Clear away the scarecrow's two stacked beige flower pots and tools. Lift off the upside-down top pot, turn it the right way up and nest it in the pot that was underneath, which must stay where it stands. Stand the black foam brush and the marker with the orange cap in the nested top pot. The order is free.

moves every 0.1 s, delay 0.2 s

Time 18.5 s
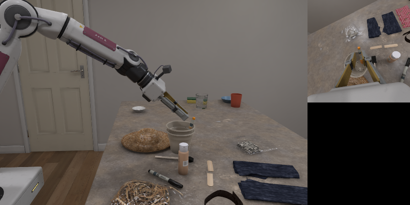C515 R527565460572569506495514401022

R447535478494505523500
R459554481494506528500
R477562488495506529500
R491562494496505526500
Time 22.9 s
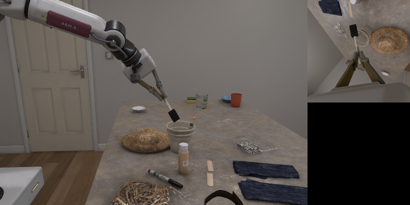C515 R508545461553572545417555510008

R553505530540526519500
R539511522534522518500
R527515515527519516500
R515513508518512511500
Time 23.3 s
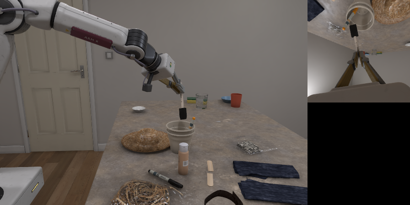C515 R525544471556559558419522555008

hold
hold
R500501501501501501500
R500501500
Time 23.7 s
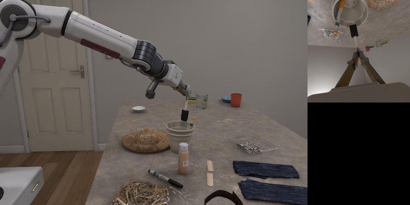C515 R531547474557554562426501567008

hold
R500500500
R500502500
R500511500
R500522500
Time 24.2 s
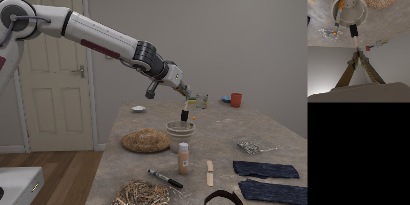C515 R531547474557554562427500568008

R500535500
R500543500
R500545500
R500542500
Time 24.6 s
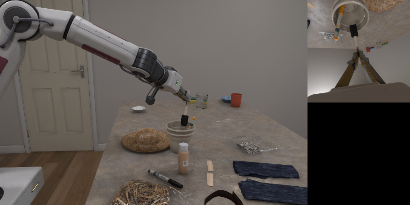C515 R531552474557554562426500568008

R500536500
R500529500
R500520500
R500513500500500500512
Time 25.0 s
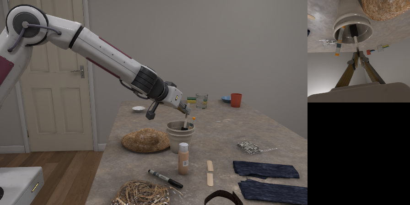C515 R531567474557554562426500568008

R499507500
hold
hold
hold
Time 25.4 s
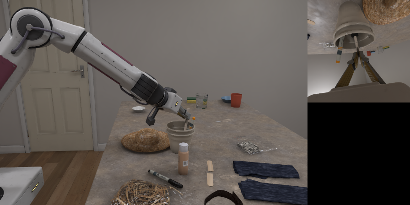C515 R531571474557554562426500568008

hold
hold
hold
R495490494500501499500
R490479488500502498540
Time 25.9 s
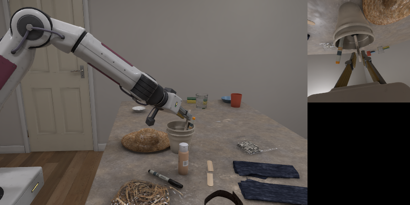C515 R531571474557554562426500568021

R484465481500502497540
R480456477501503496540
R479451476501503495540
R479451477501503494540
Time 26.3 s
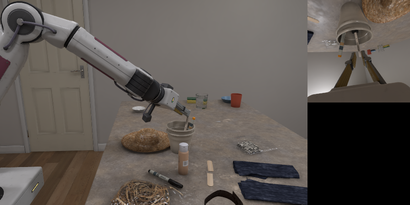C515 R528565470559552561428501569022

R482456480501503494540
R485463484501502495540
R490475490501501497540
R495486494500500499538
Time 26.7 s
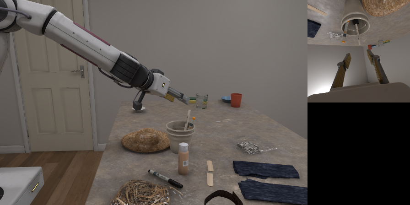C515 R521550463565548560430505571063

R498495498
R500498499500500500500
R500500500
hold
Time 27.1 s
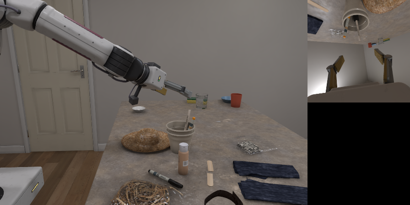C515 R520545461566546560431506572110

hold
hold
hold
hold
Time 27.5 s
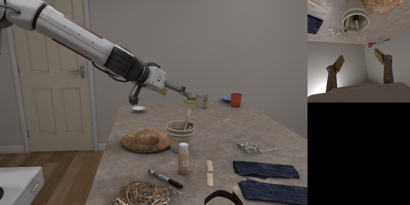C515 R520545461566546560431506572110

hold
hold
hold
hold
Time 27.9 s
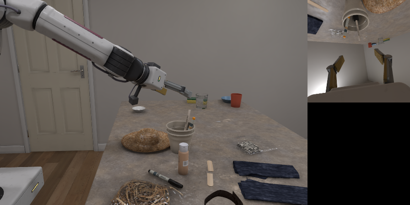C515 R520545461566546560431506572110

hold
hold
hold
hold
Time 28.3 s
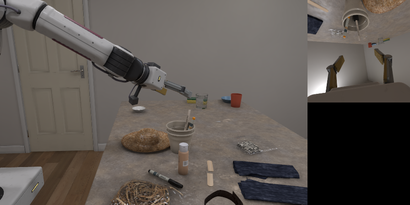C515 R520545461566546560431506572110

done
